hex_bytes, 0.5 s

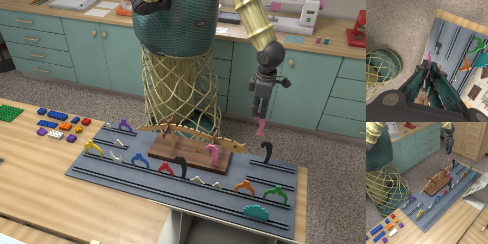R 270 695 849, 0 100 -1, -31 -1 -95, 6. Base. Camera 935, 0 66 75, 100 1 0

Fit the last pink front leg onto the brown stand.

2C6801A4A800800800FFF800800800
